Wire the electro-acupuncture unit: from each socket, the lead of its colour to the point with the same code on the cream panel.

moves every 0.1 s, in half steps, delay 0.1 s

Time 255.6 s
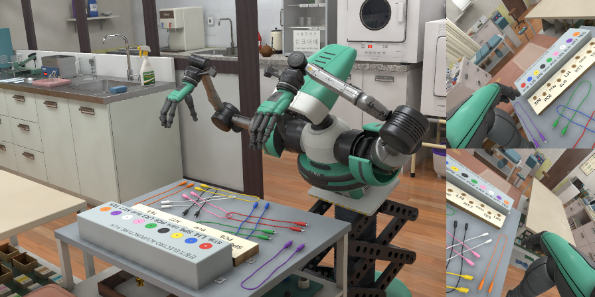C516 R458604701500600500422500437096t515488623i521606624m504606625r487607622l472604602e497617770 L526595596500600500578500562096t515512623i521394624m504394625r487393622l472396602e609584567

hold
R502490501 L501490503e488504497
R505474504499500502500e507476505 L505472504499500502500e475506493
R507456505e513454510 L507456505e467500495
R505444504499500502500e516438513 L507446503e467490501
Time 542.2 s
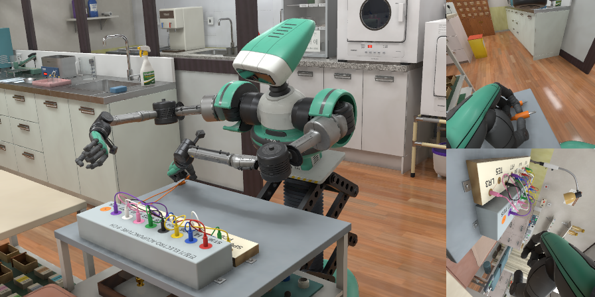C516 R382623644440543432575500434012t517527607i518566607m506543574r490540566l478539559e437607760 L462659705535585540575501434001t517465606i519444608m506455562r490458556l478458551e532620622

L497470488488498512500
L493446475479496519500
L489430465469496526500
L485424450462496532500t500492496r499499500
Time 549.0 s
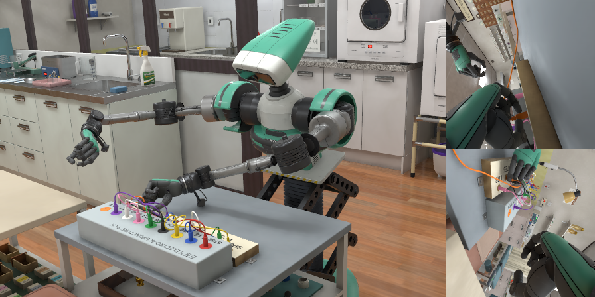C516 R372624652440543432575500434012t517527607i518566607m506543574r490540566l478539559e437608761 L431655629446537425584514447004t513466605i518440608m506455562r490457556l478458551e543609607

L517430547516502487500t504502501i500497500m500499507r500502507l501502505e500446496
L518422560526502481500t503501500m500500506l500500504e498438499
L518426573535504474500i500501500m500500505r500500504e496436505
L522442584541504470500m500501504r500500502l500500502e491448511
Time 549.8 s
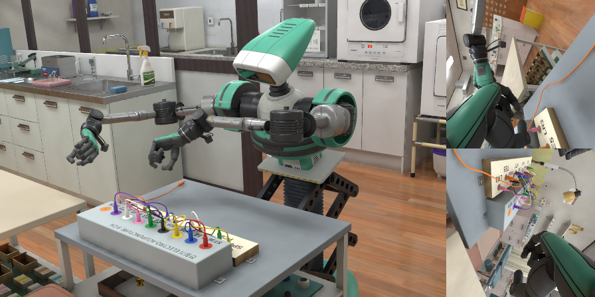C516 R372623653440543432575500434012t517527607i518566607m506543574r490540566l478539559e437608761 L441633661463582456585510448008t517470606i518436608m506456574r490459565l478460558e540589609

L523498608545502467500e467516531
L523510608547502468500l500501501e469512532
L520520605546502470500e470510533
L519528598546502470500e475528528
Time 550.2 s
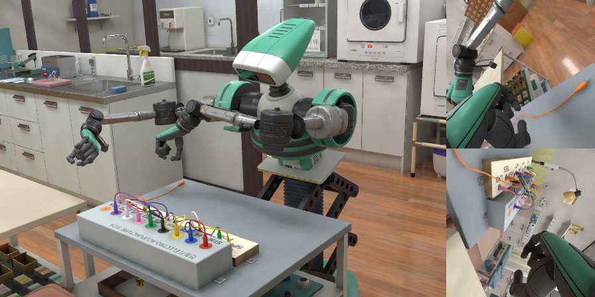C516 R372623653440543432575500434012t517527607i518566607m506543574r490540566l478539559e437608761 L446634686485598487586506449008t517470606i518436608m506456574r490459566l479461559e533591616

L518540589546500470500
L515550576546500470500
L512560562546500470500
L510566548545500472500
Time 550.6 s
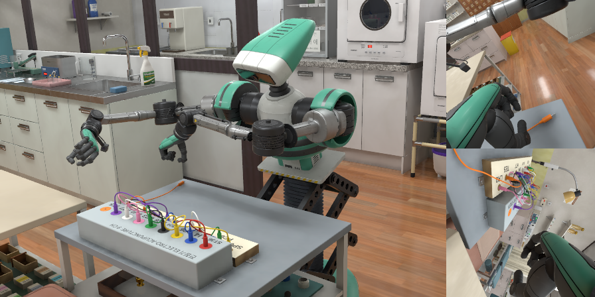C516 R372623653440543432575500434012t517527607i518566607m506543574r490540566l478539559e437608761 L451643705508598520587503450008t517470606i518436608m506456574r490459566l478461560e528601622

L505568533540500474500
L503566519531498479500
L502550510521498487500e507544509
L502530505509500495500
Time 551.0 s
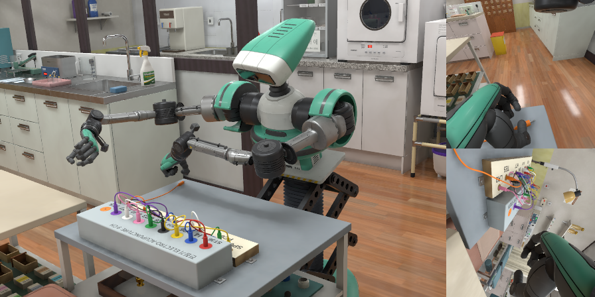C516 R372624653440543432575500434012t517527607i518566607m506543574r490540566l478539559e437608761 L452657712525586545587500451008t517470606i518436608m506456574r490459566l478461560e528618626

L502512501503500499500
L502504501
hold
hold
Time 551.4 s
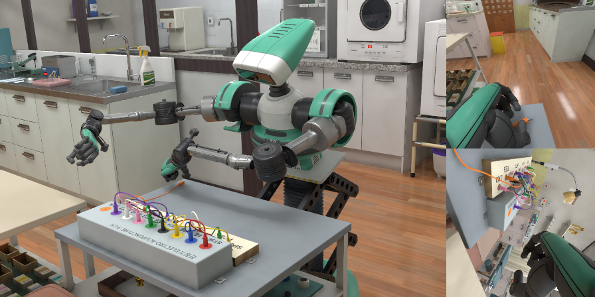C516 R372623653440543432575500434012t517527607i518566607m506543574r490540566l478539559e437608761 L453659713526584547587501451008t517470606i518436608m506456574r490459566l478461560e529621627

L500506500
L498516499500498500500
L499526497
L499532497499498502500
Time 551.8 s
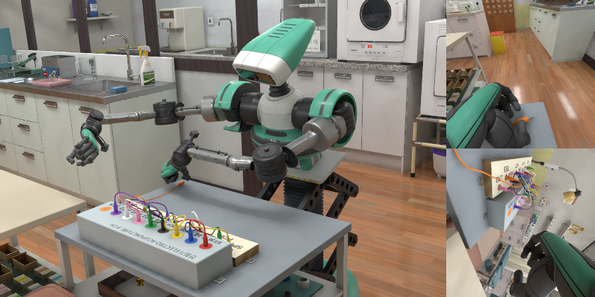C516 R372623653440543432575500434012t517527607i518566607m506543574r490540566l478539559e437608761 L452662713525584548588501452008t517470606i518436608m506456574r490459566l478461560e529622627

L500528500
L500520500
L500514500
L500508500
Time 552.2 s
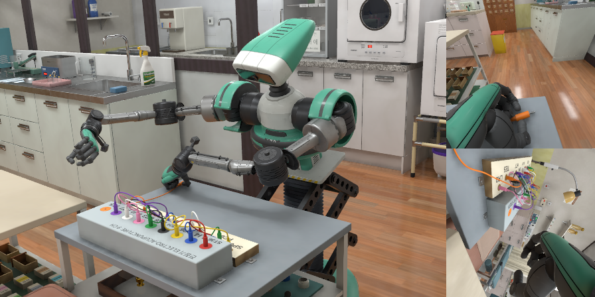C516 R372623653440543432575500434012t517527607i518566607m506543574r490540566l478539559e437608761 L452667712525585547588501453008t517470606i518436608m506456574r490459566l478461560e530625628

L502506501t500500501
hold
Lt500500501
hold
Lt500498501i500503500
Lt500496500i501505500
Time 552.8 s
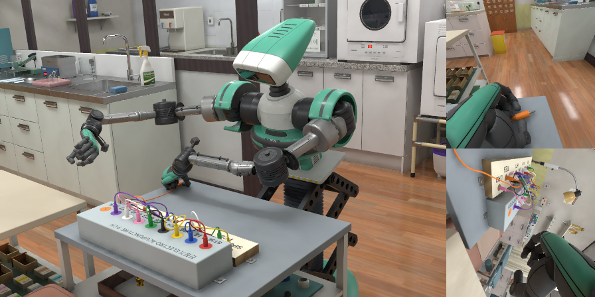C516 R372623653440543432575500434012t517527607i518566607m506543574r490540566l478539559e437608761 L452667713524585548588501453008t518469606i518436608m506456574r490459566l478461560e530625628

hold
Lt499497500i500505500
Li500504501
Lt499503500i500500501
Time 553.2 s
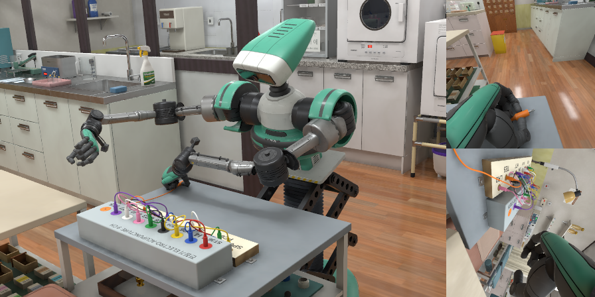C516 R372623653440543432575500434012t517527607i518566607m506543574r490540566l478539559e437608761 L452668713524585548588501453002t518466606i518441607m506456574r490459566l478461560e530625628

R500500500 Lt500497498i501505498m500500499r500500499l501500499
Lt501490496i502510495m500500497r500500497l501500497
Lt501486494i502513493
Lt501487494m500500497r500500497
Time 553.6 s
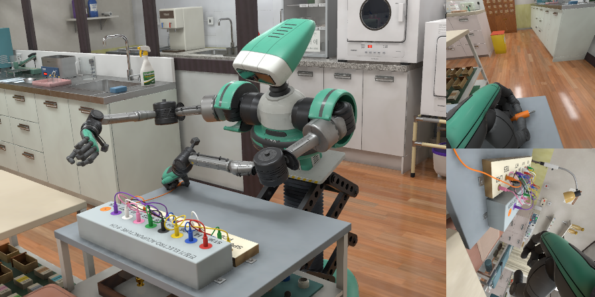C516 R372624653440543432575500434012t517527607i518566607m506543574r490540566l478539559e437608761 L452668713524585547588501453000t518465605i519444607m506456572r490459565l479461558e530625628

Lt501487494i501513493m500500497r500500497l501499497
Li499513492m500500497
L500500500t501486493m500500497r500500497
L500490500m500500497r500500497l500500498
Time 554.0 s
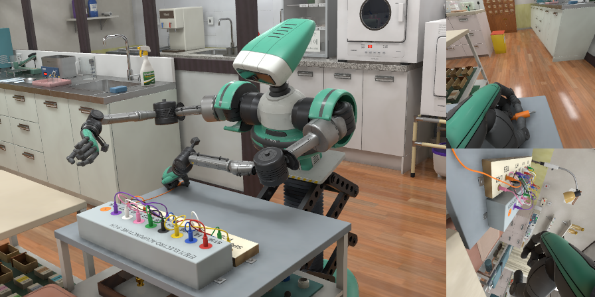C516 R372623653440543432575500434012t517527607i518566607m506543574r490540566l478539559e437608761 L452667713524585547588501453000t518465606i519444608m506456568r490459561l479460554e530625628

L501478498
L500466500t501491495i502509495m500500497r500499497l500500498
L500462500t501495497i501506497m500500497l500499498
L502468501r500499498
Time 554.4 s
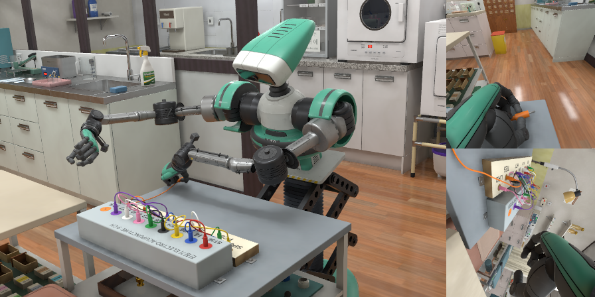C516 R372624652440543432575500434012t517527607i518566607m506543574r490540566l478539559e437608761 L452663712524585547588501453000t518465606i519444608m506456565r490459558l479460552e530624627

L502476501m500499498l500499499
L500488500r499499499l500499499
hold
hold
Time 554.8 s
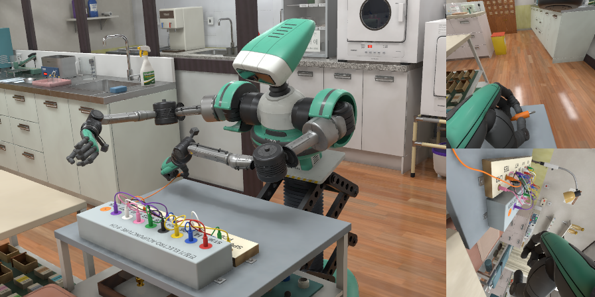C516 R372624653440543432575500434012t517527607i518566607m506543574r490540566l478539559e437608761 L452659712524585547588501453001t518465606i519444608m506455563r490458557l478459551e529622627

hold
L497484492492500503500e496474494
L492464483483500508500
L484440467471500516500t500493497r500499499
L478424451463502521500t500494498
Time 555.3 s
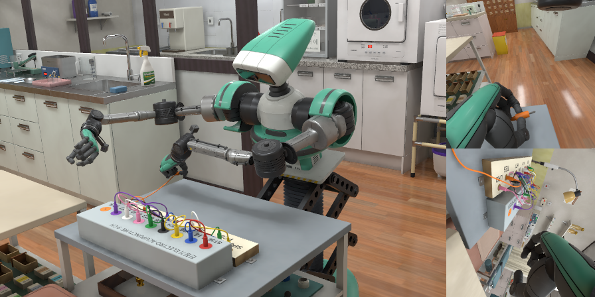C516 R372623652440543432575500434012t517527607i518566607m506543574r490540566l478539559e437608761 L451655710522588542588501453001t518465606i519444608m506455563r490458556l478459551e528617626

L469420432457502525500t501493497e497396486
L463428419455502524500t501492496i501508496e503392488
L458438410457500525500t501494497i501506497e508416492
L455448407457502525500e508442497
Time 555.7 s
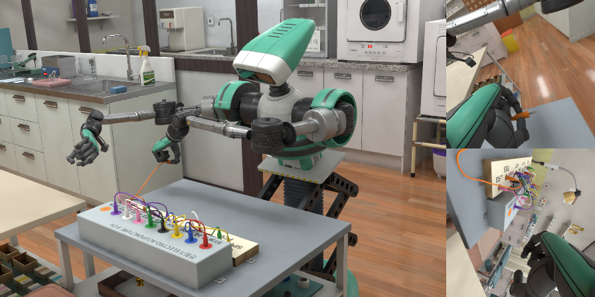C516 R372624652440543432575500434012t517527607i518566607m506543574r490540566l478539559e437608761 L444640696506599513587501451001t517465606i519444608m506455563r490457556l478458550e528596623

L453456401459502524500e511456496
L454466399460500522500e511466494
L453474397459500524500e508484492
L451482398459502524500t501493497e508494492
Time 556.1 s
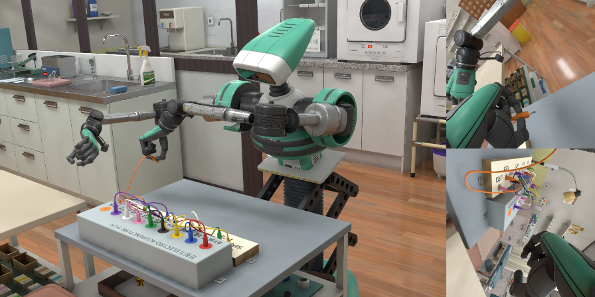C516 R372623653440542432575500434012t517527607i518566607m506543574r490540566l478539559e437608761 L433631673488598483587502450001t517465606i519444608m506455563r490457556l478458550e530586622

L449486397461502525500t501492496i501508496e507490494
L451492396461500525500t502490495i502509495e503504493
L451500396458500526500t502489495i502510494e503528488
L449506397456502527500t502487494i503511493e500538491
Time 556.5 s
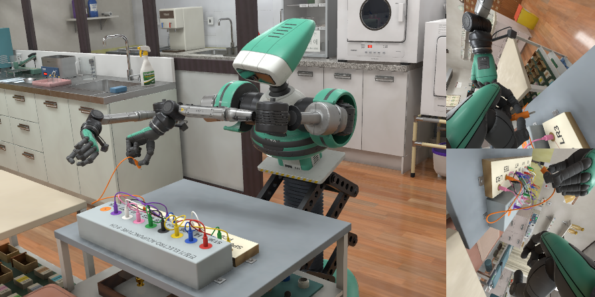C516 R372624653440543432575500434012t517527607i518566607m506543574r490540566l478539559e437608761 L420627647470583453586502449000t518465606i519444608m506455563r490457556l478458550e531588620

L449512402455502528500t502486493i503513492e499546493
L452518409455500528500e497558497
L456530420458500526500e494564504
L457536433464502523500e491562511
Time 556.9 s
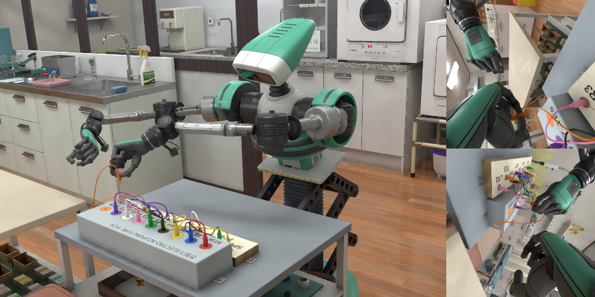C516 R372624653440543432575500434012t517527607i518566607m506543574r490540566l478539559e437608761 L410628628457560432585503448000t518465606i519444608m506455563r490457556l478458550e531595619

L467536451476502516500e492556514
L478536471488502508500e494544515
L488526488496500505500t501488494i502511493e496524514
L497516497t501490495i502510494
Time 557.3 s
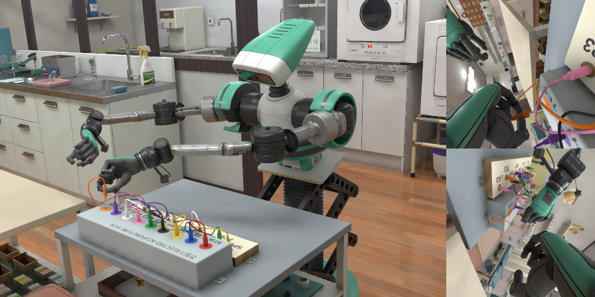C516 R372624652440543432575500434012t517527607i518566607m506543574r490540566l478539559e437608761 L402635616450541423584503447000t518465606i519444608m506455563r490457556l478458550e529606622

L499508502t501494497i501506496
hold
hold
Li500506497
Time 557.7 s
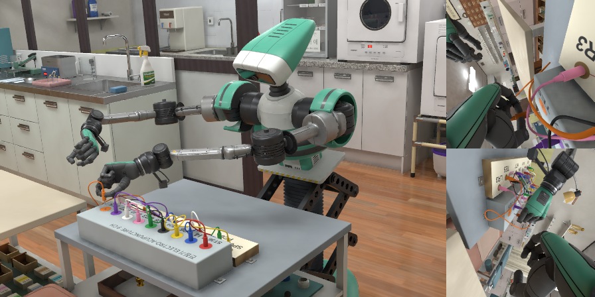C516 R372624653440543432575500434012t517527607i518566607m506543574r490540566l478539559e437608761 L402637616450540423585503447000t517465606i520444608m506455563r490457556l478458550e528608623

hold
L502502501506500502500
L502508501510502502500
L502512501510502502500
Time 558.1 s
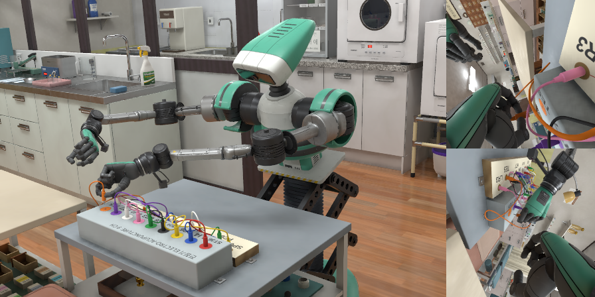C516 R372624653440543432575500434012t517527607i518566607m506543574r490540566l478539559e437608761 L402638616450541424585505447000t518465606i519444608m506455563r490457556l478458550e528608623

L499514502510500502500
L499514502
L501512503
L502510501
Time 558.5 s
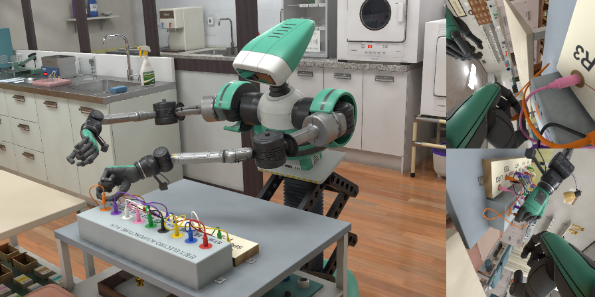C516 R372624652440543432575500434012t517527607i518566607m506543574r490540566l478539559e437608761 L401641616449545427584509447000t518465606i519444608m506455563r490457556l478458550e529610623

L501508498
hold
Lt501492497i502508496
L500502500t501491496i502509495
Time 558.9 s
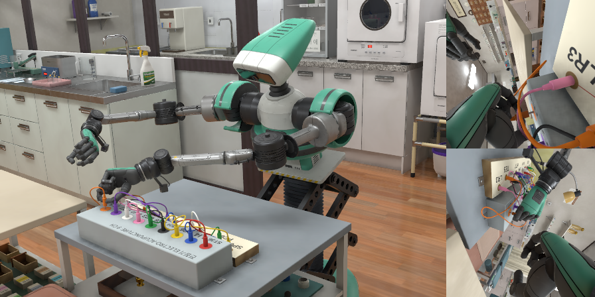C516 R372623653440543432575500434012t517527607i518566607m506543574r490540566l478539559e437608761 L402642616449545427584509447000t517465606i519444608m506455563r490457556l478458550e529611623

Lt502489495i502511494
Lt502488494i502512493
Lt502487493i502513492
Lt502486493
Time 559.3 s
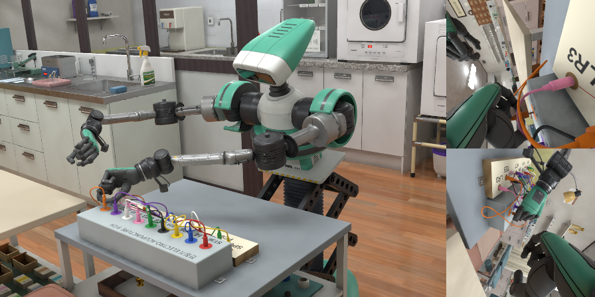C516 R372624653440543432575500434012t517527607i518566607m506543574r490540566l478539559e437608761 L402642616449545427584509447000t517465606i519444608m506455563r490457556l478458550e529611623

L500504500t503480488i504518487l500500501
L501510498t504478486i504521485
L503516497
L503520497
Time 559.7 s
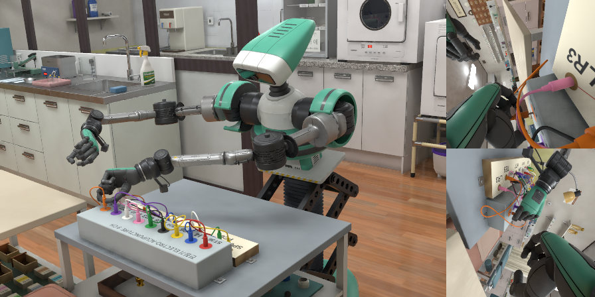C516 R372623653440543432575500434012t517527607i518566607m506543574r490540566l478539559e437608761 L402643616449545427584509447000t516464606i519444608m506455563r490457556l478458551e529611623

L502524496
L503528497
L504530495
L502530494
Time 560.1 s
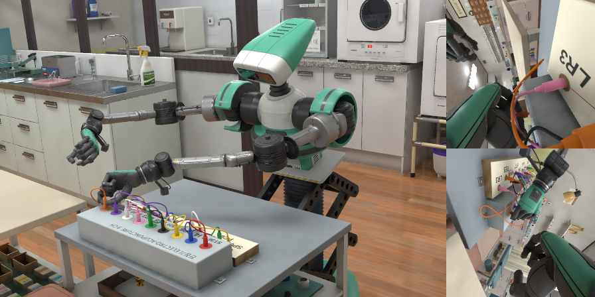C516 R373623653440542432575500434012t517527607i518566607m506543574r490540566l478539559e437608761 L402645616448545427584510447000t515463605i518443608m506455563r490457556l478458551e529613623

L502528494
L502520494
L502506496
L502498496
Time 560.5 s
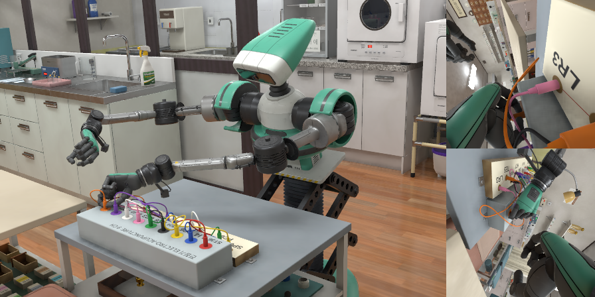C516 R372624653440543432575500434012t517527607i518566607m506543574r490540566l478539559e437608761 L402647616449545427584510447000t514463605i518443609m506455563r490457556l478458551e529614623

L501494498t506479486i505523483
L501494498500500500500
hold
hold
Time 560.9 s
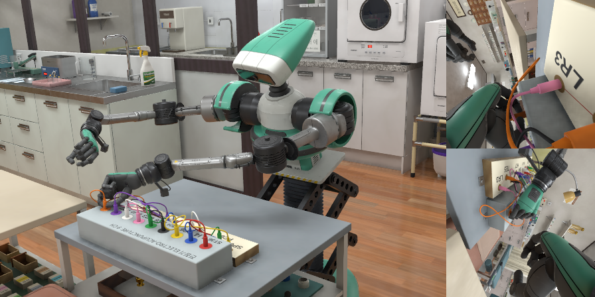C516 R372624652440543432575500434012t517527607i518566607m506543574r490540566l478539559e437608761 L402646616449546427584509447000t516463606i519443609m506455563r490457556l478458551e529614623

hold
Lt504480487i504520485m500500501r500500501
Lt503490494i502510492m500501505r500500503l501501503
Lt502502501i500498498m500501509r500502507l501502507
Lt501506501i499493499m500499508r500502508l501502505
Lt501507501i499493500m500500506r500502506
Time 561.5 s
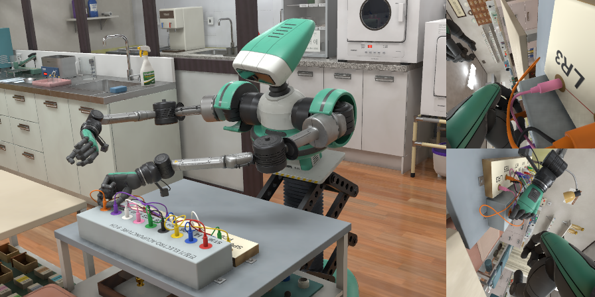C516 R372623653440543432575500434012t517527607i518566607m506543574r490540566l478539559e437608761 L402646616449545427584509447000t517464606i519442608m506456568r490458559l478460554e529613623

Lt500507501i498494500m500500504l500500502
Lt500502500i499498500m500500501r500500502
Li500501500m500500501r500500501
Ll501500501
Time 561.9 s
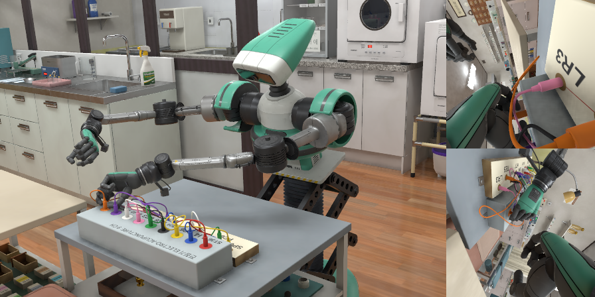C516 R372624652440543432575500434012t517527607i518566607m506543574r490540566l478539559e437608761 L402646616449545427584509447010t517471607i517435608m506456574r490460566l478461558e529613623

L502498501i500501500
L505494504
L507488509l500500501
L514474517
L525456524500502500500
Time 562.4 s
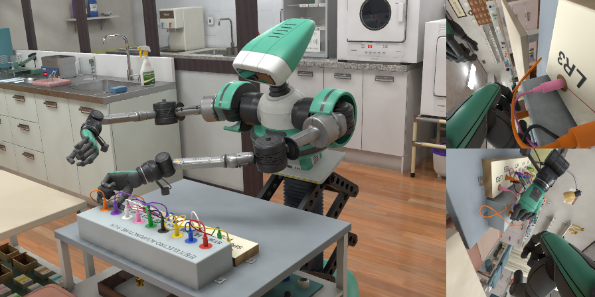C516 R372624652440543432575500434012t517527607i518566607m506543574r490540566l478539559e437608761 L403644617449545427584509447009t517470606i518436608m506456574r490460566l479461559e530613622

L543444532498506499500e530468456
L567442536495510496500e545462441
L589466536493512495500e558476436
L599510534493514495500e567500440
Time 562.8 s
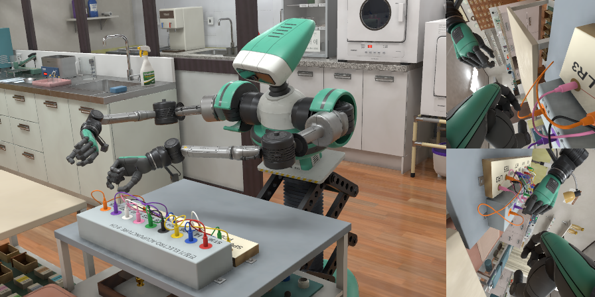C516 R372623653440542432575500434012t517527607i518566607m506543574r490540566l478539559e437608761 L412634623446544428582507443009t517470606i518436608m506456574r490460566l478461560e536607613

L587548527493514495500
L564574519494512493500
L538576512496510494500
L517554507
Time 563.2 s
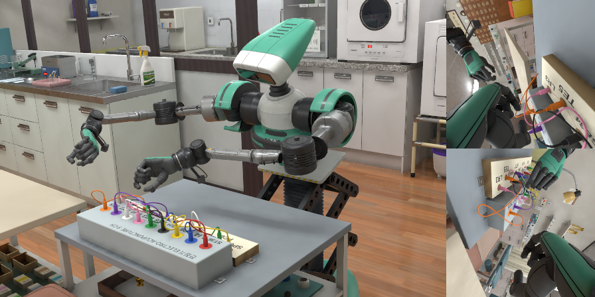C516 R372623652440543432575500434012t517527607i518566607m506543574r490540566l478539559e437608761 L430641629441543432576502435009t517470606i518436608m506456574r490460566l478461560e549611603

L505528504
L501510503
hold
hold
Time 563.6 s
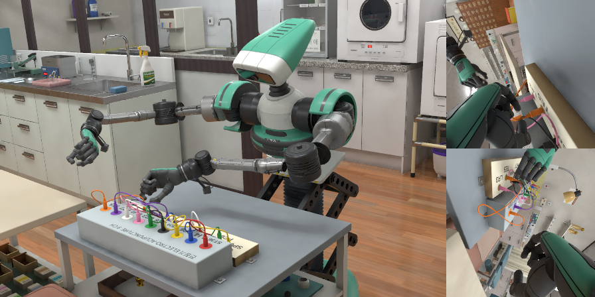C516 R372624652440543432575500434012t517527607i518566607m506543574r490540566l478539559e437608761 L432649630439543433574500433009t517470606i518436608m506456574r490460566l479461560e551615603

hold
L500500500
L498508499
L497516497
L494520493
L493518491
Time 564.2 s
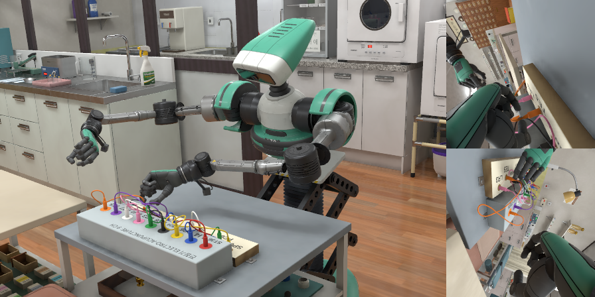C516 R372624653440543432575500434012t517527607i518566607m506543574r490540566l478539559e437608761 L431650630440543433574500433009t517470606i518436608m506456574r490460566l479461560e550616603

L490514487
L490510487
hold
L499500497
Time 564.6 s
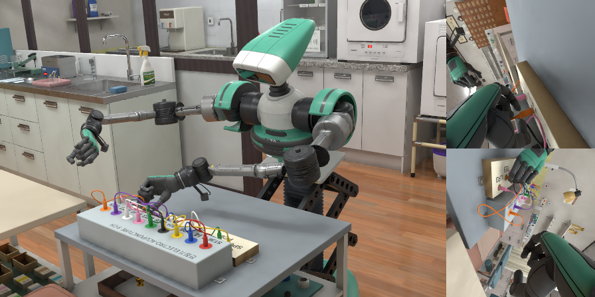C516 R372624652440543432575500434012t517527607i518566607m506543574r490540566l478539559e437608761 L429654627440543433574500433009t517470606i518436608m506456574r490460566l479461560e550618604

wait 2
Lt500497500i500503500
Lt500495500i501505500
L502500501
Li501505500
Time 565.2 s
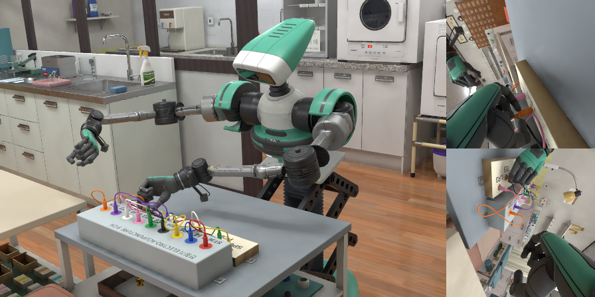C516 R372624652440543432575500434012t517527607i518566607m506543574r490540566l478539559e437608761 L429654627440543433574500433005t517468607i518438608m506456574r490460566l479461560e550618604

Li499500500
Lt500499500i500499500
Lt501499498i501505497l500500499
Lt502490493i503514492m500500497r500500498l500500498
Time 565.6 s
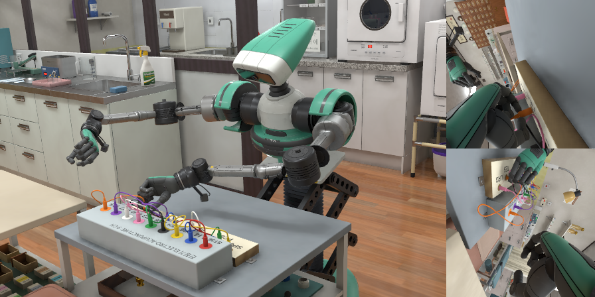C516 R372624653440543432575500434012t517527607i518566607m506543574r490540566l478539559e437608761 L429654627440543433574500433002t517465607i518440608m506456574r490460566l478461560e550618604

Lt502482488i504521487r500500497l501500497
Lt502481488i504520486m500500497r500500497
Lt502481488i503520486m500500497r500500497l501499497
Li504520486m500500497r500500497
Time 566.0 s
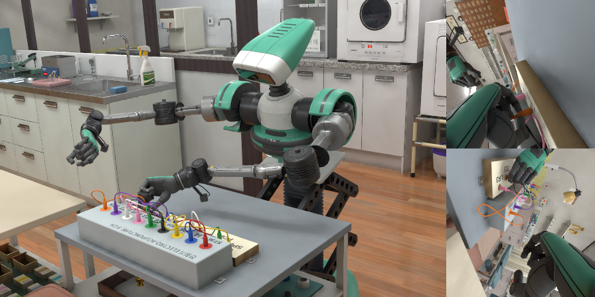C516 R372624653440543432575500434012t517527607i518566607m506543574r490540566l478539559e437608761 L429654627440543433574501433000t518463605i519443607m507456571r490460563l479461557e550618604

Lm500500497l500500498
Lm500500497r500500497l500500498
hold
Lm500500497r500499497l500499498
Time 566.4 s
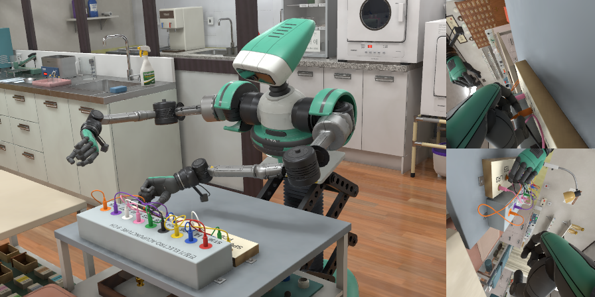C516 R372624653440543432575500434012t517527607i518566607m506543574r490540566l478539559e437608761 L429654627440543433574500433000t518463605i519443607m507456567r490460560l479460554e550618604

hold
L500504500m500500497r500499498l500499498
L503508499
L503514499
L503520499i505521486m500499499r500499499
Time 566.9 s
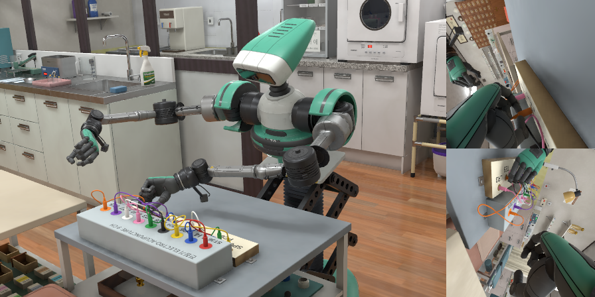C516 R372623653440543432575500434012t517527607i518566607m506543574r490540566l478539559e437608761 L429654627439543433574501433000t518463605i519443607m507456564r490459557l478459551e550618604

L503526497
L504530495
L504530495
L504528495
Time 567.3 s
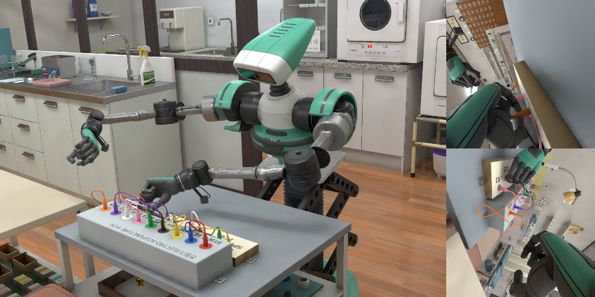C516 R373623653440542432575500434012t517527607i518566607m506543574r490540566l478539559e437608761 L429655627439542433574501433000t515462604i518442608m507455563r490458556l478459551e550620604

hold
L503522497
L503512497e499494497
L501502498
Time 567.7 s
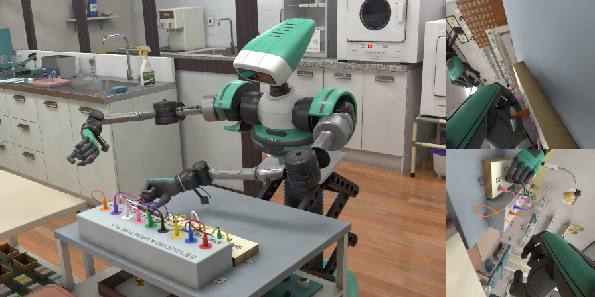C516 R373624653440542432575500434012t517527607i518566607m506543574r490540566l478539559e437608761 L429656627439543433574502433000t514462604i518442608m507455563r490458556l478459551e550620605

L501502498
L503502499t505481488i505522485r499499500
hold
hold
R510496502504506495500
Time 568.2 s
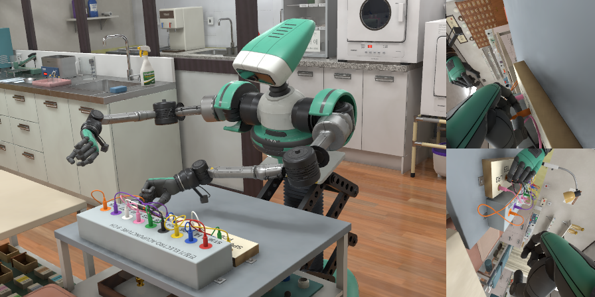C516 R372624653440543432575500434012t517527607i518566607m506543574r490540566l478539559e437608761 L429655627439543433574501433000t516463604i518443608m507455563r490457556l478459551e550618604

R523492503511512490500 Lt503487493i503515490m500501503r500500502l500500501
R539486506519520482500 Lt503498500i501502497m500502507r501503504l500501503
R555484509524526475500 L504502500t502508502i499493499m500501507r500502508l500501505
R565480511524532469500 L507496503t501510503i498492500m500500506l501501504
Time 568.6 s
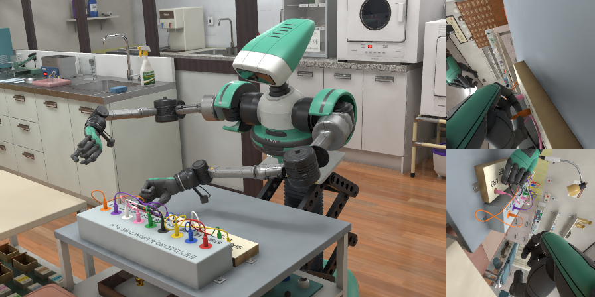C516 R377622654439552441569500428012t517527607i518566607m506543574r490540566l478539559e438605764 L429655627439543433574501433000t516463605i519442608m507456566r490458558l478459552e550618604

R570478511523536466500 L511486509t500511503i498492500m500500506r500500505
R573476512522536464500 L519464511503498499500t500504500i499496500l500500502
R572478514521536461500 L530446506507494494500t500500499i500499500r500500502l500500502
R570478515519536460500 L541428496516486487500i500501500
